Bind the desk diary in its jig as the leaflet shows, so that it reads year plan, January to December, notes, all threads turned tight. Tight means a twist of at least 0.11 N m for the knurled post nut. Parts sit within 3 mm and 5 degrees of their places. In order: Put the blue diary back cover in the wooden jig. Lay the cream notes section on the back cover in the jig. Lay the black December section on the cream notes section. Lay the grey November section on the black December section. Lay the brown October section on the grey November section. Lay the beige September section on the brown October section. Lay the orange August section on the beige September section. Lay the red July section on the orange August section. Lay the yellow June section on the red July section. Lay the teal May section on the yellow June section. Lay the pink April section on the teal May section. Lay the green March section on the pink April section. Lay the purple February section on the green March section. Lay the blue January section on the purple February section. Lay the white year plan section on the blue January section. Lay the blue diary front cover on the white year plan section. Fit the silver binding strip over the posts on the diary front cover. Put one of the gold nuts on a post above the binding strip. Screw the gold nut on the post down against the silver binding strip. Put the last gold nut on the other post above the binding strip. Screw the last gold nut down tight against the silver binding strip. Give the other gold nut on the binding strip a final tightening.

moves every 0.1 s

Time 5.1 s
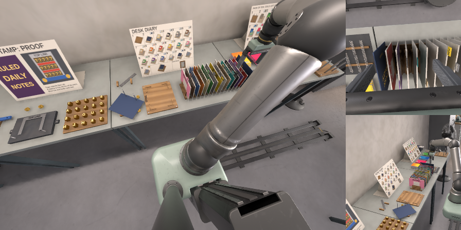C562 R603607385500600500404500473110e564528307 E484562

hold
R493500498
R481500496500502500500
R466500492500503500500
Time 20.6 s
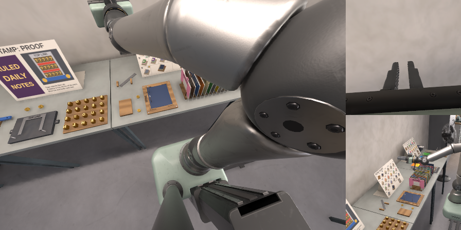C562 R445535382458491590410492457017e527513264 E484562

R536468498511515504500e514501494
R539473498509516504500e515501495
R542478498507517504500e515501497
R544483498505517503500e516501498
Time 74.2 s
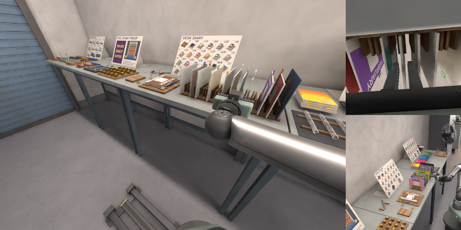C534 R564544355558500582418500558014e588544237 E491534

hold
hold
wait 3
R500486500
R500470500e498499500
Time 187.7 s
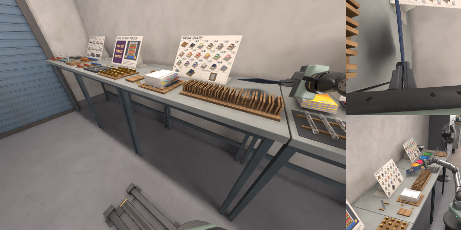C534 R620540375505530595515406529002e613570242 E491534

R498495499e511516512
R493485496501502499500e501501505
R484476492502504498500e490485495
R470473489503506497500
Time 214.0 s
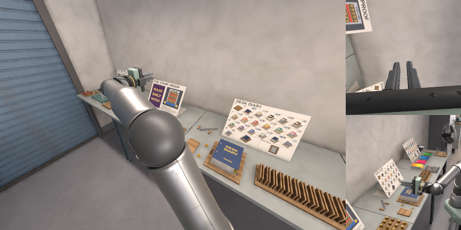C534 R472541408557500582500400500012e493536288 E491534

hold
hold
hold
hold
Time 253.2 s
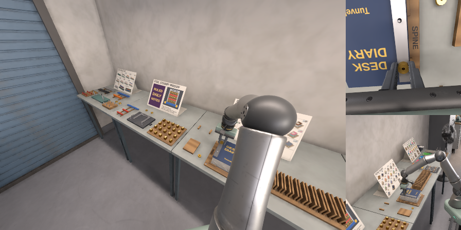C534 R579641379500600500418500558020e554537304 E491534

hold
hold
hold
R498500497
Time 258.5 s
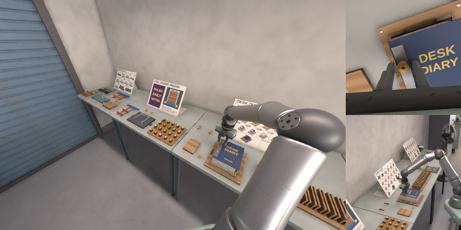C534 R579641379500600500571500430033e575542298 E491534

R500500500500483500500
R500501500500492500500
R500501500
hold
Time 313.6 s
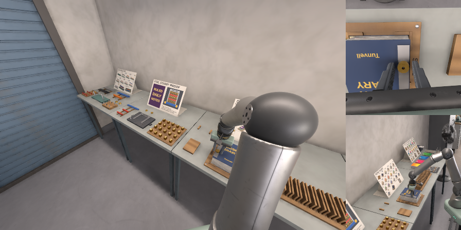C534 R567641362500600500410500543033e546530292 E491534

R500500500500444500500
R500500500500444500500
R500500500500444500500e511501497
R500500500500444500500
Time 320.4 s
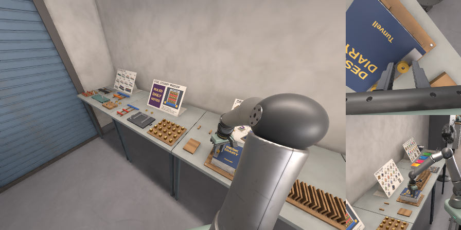C534 R567641362500600500403500474033e550530291 E491534

R501500500500445500500
R500500500500445500500
R500500500500445500500
R500500500500445500500
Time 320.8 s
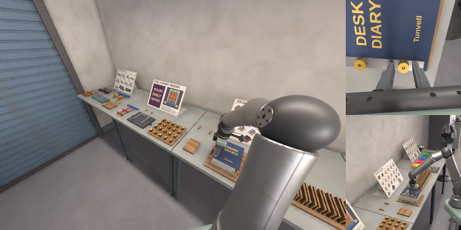C534 R567641362500600500455500411033e553530290 E491534

R500500500500445500500
R500500500500445500500
R500500500500445500500
R500500500500447500500e513502496
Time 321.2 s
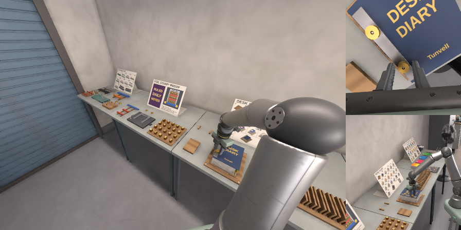C534 R567641362500600500546500411033e557531289 E491534

R500500500500455500500
R500500500500465500500
R499500500500480500500
hold
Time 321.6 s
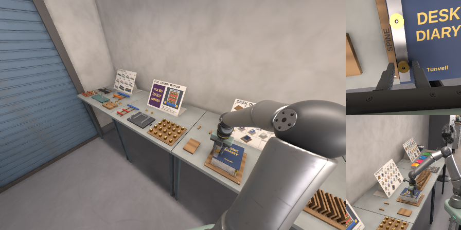C534 R567641362500600500579500439033e560532288 E491534

hold
hold
R500500500500500500479
hold
hold
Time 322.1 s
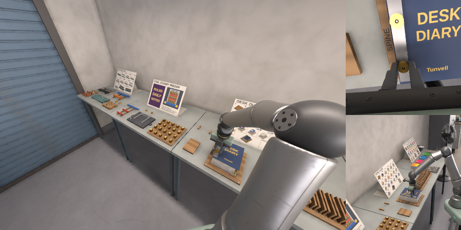C534 R567641362500600500579500439020e561532288 E491534

hold
R500500500500509500500
R500500500500524500500
R500500500500539500500
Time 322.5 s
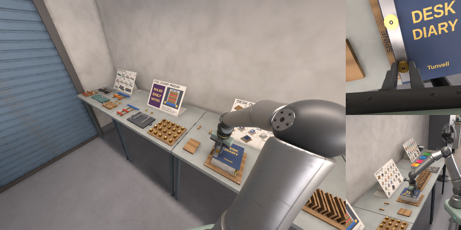C534 R567641362500600500572500431020e559531288 E491534

R500500500500551500500
R500500500500556500500
R500500500500558500500
R500500500500558500500
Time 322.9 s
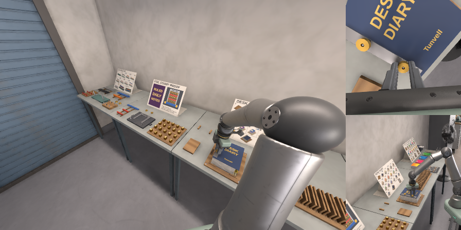C534 R567641362500600500492500400020e555531290 E491534

R500500500500558500500
R500500500500558500500
R500500500500558500500
R500500500500558500500
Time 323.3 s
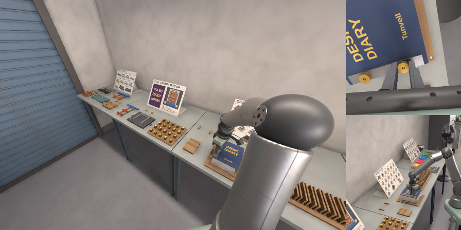C534 R567641362500600500418500443020e551530291 E491534

R500500500500559500500
R500500500500558500500
R500500500500558500500
R500500500500558500500
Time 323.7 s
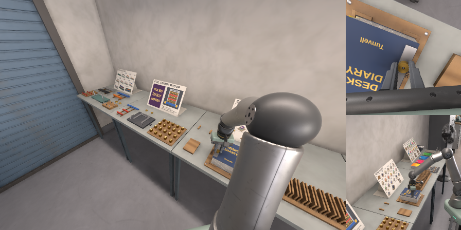C534 R567641362500600500401500517020e547530292 E491534

R500500500500558500500
R500500500500559500500e497500502
R500500500499559500500
R500500500500558500500
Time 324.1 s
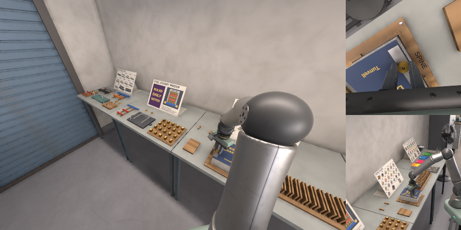C534 R567642362500600500461500592020e545530293 E491534

R500500500500558500500
R500500500500558500500
R500500500500558500500
R500500500500558500500
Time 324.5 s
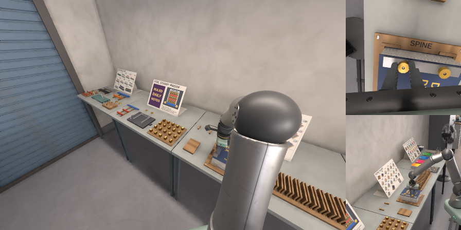C534 R567642362500600500547500588020e541530294 E491534

R500500500500558500500
R500500500500553500500
R500500500500544500500
R500500500500532500500
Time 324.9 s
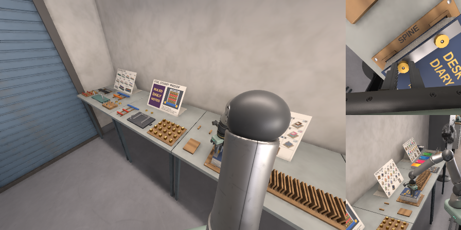C534 R567642362500600500596500529020e538530295 E491534

R500500500500520500500
R500500500500512500500
R500500500500507500500
hold
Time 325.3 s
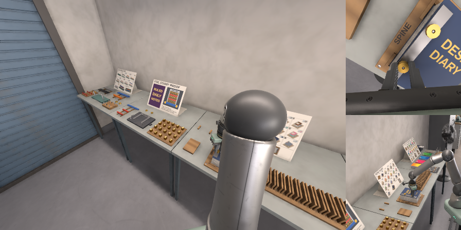C534 R567642362500600500600500508020e537530295 E491534

R500500500500501500500
hold
hold
R500500500500487500513
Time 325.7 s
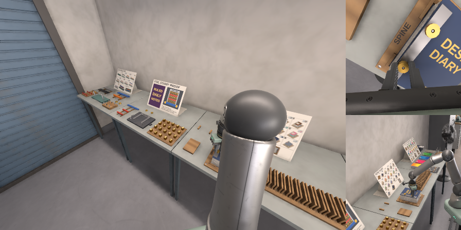C534 R567642362500600500600500510022e537530295 E491534

R500500500500471500500
R500500500500459500500
R500500500500453500500
R500500500500450500500
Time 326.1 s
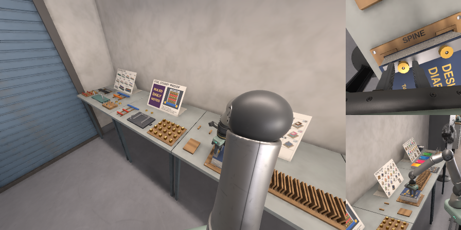C534 R567642362500600500574500567033e539530295 E491534

R500500500500449500500
R500500500500449500500
R500500500500449500500e510500497
R500500500500449500500
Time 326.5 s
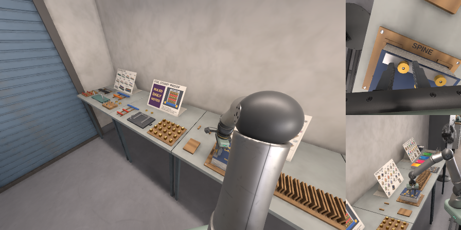C534 R567642362500600500505500600033e542530293 E491534

R500500500500449500500
R500500500500449500500
R500500500500451500500
R500500500500458500500
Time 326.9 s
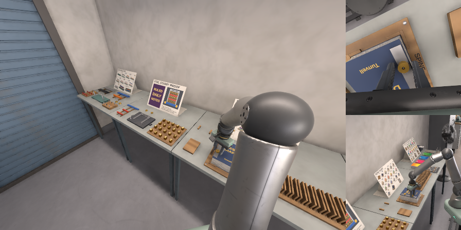C534 R567642362500600500435500576033e545530292 E491534

R500500500500468500500
R500500500499482500500
hold
hold
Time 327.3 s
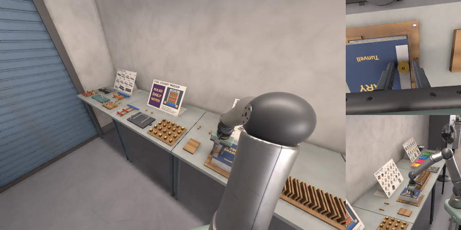C534 R567642362500600500420500560033e546530292 E491534

hold
R500500500500500500479
hold
hold
hold
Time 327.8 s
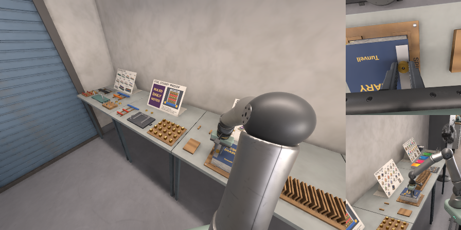C534 R567642362500600500420500559020e546530292 E491534

R500500500500502500500
R500500500500512500500
R500500500500524500500
R500500500500534500500
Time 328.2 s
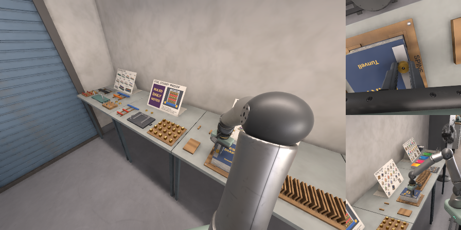C534 R567642362500600500436500577021e546530293 E491534

R500500500500539500500
R500500500500536500500
R500500500500529500500
R500500500500521500500
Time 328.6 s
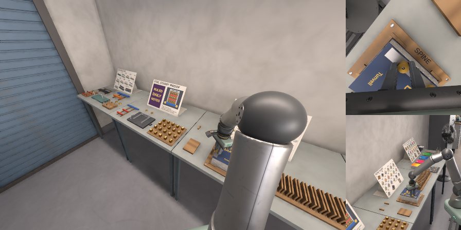C534 R567642362500600500477500597021e544530293 E491534

R500500500500514500500
R500500500500508500500
R500500500500505500500
hold
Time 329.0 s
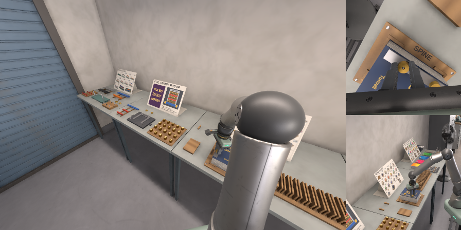C534 R567642362500600500493500600020e543530294 E491534

hold
R500500500500500500515
hold
hold
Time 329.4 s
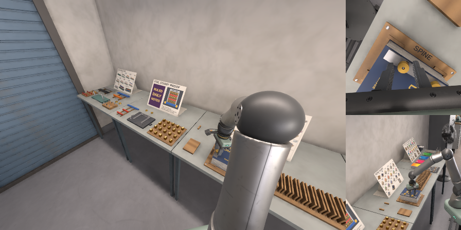C534 R567642362500600500493500600035e543530294 E491534

hold
R500498500500499500505
R500489500
R500477499
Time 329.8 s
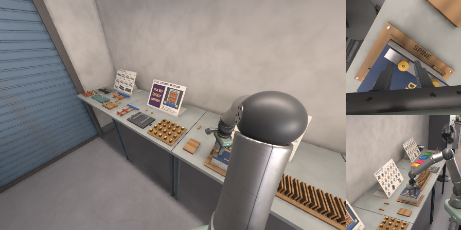C534 R567638362500600500492500600040e543529292 E491534

R498464492
R495457485
R492458476
R490464471
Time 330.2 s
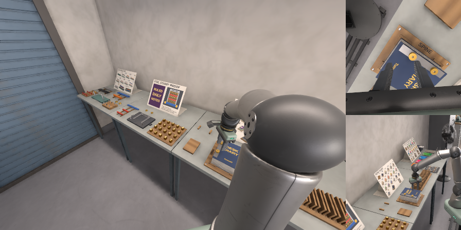C534 R565621354500600500492500600040e539525279 E491534

R492473475
R495483484
R497493493
hold
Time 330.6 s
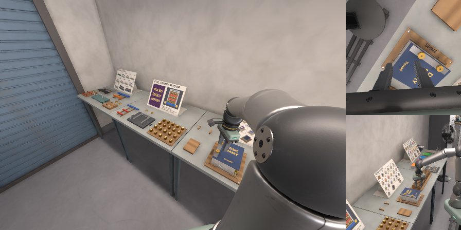C534 R563614348500600500492500600040e536523268 E491534

R500500500
hold
R501502501500500500495
R503511508500498500500
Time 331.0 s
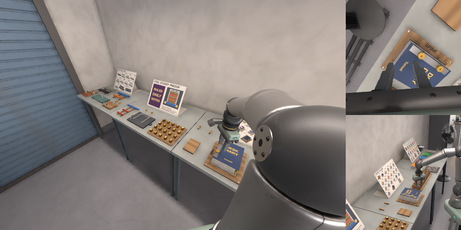C534 R563614348500600500492500600035e536523269 E491534

R505521516500496500500
R507529523500494500500
R508533525500492500500
R507532521500493500500
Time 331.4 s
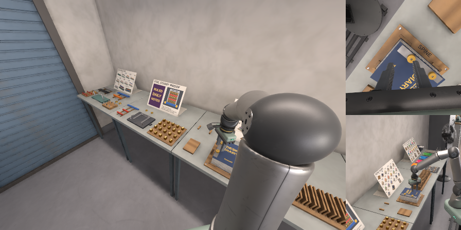C534 R566628358499600499482501598035e539526282 E491534

R505527515501494500500
R503523509
R502521506
R501518503
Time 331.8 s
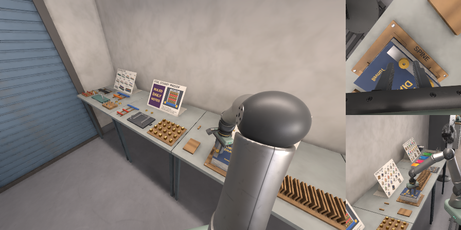C534 R567638362500600500478500597035e542529291 E491534

R501515501e506504507
R500509500
R500504500500500500476
hold
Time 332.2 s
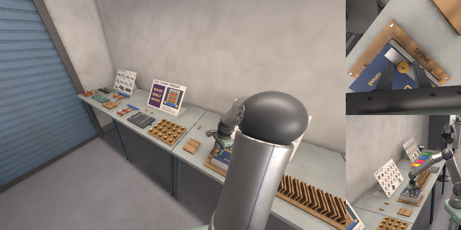C534 R567641362500600500478500597023e544530293 E491534

hold
hold
R500500500500502500500
R500500500500514500500
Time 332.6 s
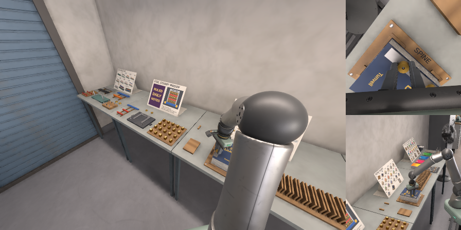C534 R567641362499600500482500598021e544530293 E491534

R500500500500525500500
R500500500500522499500
R500500500500513500500
R500500500500508500500
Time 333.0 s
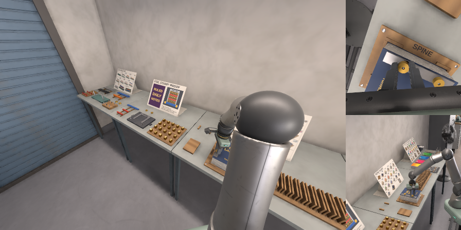C534 R567641362500600500509500600020e543530293 E491534

R500500500500505500500
R500500500500503500500
hold
hold
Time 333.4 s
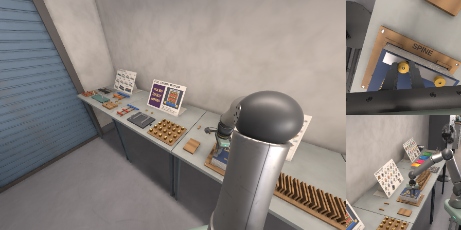C534 R567641362500600500511500599020e542530293 E491534

R500500500500508500500
R500500500500513500500
R500500500500512500500
R500500500500509500500
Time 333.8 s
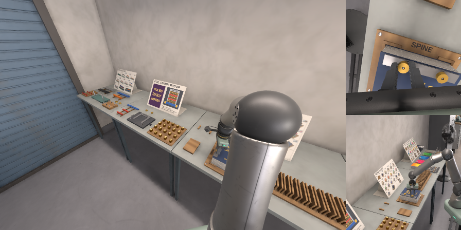C534 R567641363500600500524500597021e542530294 E491534

R500500499500507500500
R500500499500505500500
hold
hold
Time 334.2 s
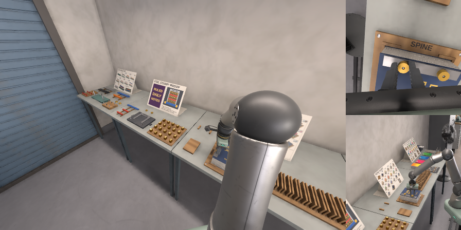C534 R567641362500600500530500595021e542530294 E491534

R500500500500501500514
hold
hold
hold
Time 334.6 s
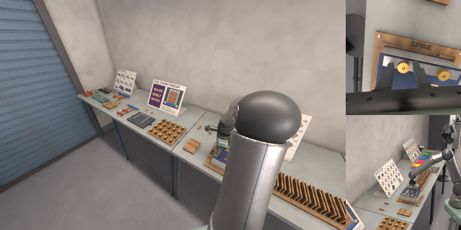C534 R567641362500600500531500595035e542530294 E491534

R500498500500500500505
R500489500
R500477498
R498465492
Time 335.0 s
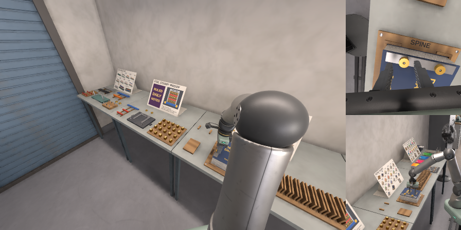C534 R567634362500600500531500595040e541529291 E491534

R495457485
R492457476
R490463471499500500500
R492474475
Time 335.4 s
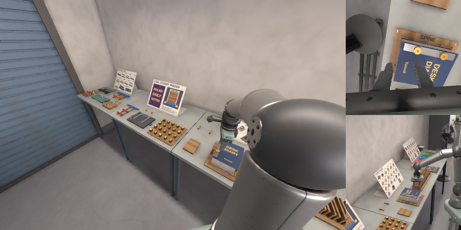C534 R564618353500600501531500595040e537524274 E491534

R495484484
R497492493
hold
hold
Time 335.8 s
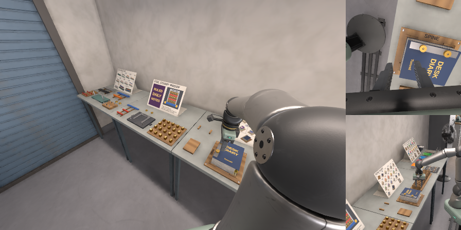C534 R563614348500600500531500595040e535523268 E491534

hold
R505506509500498500495
R511511519500496500500
R516517529500494500500
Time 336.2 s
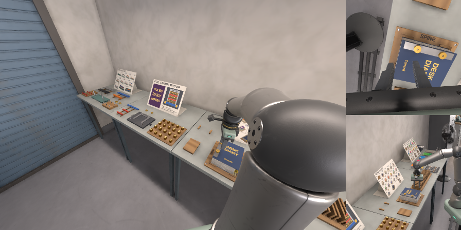C534 R566617354500600500527500596035e537524273 E491534

R519521535500493500500
R521523539500492500500
R521523539501492500500
R518521533501492500500
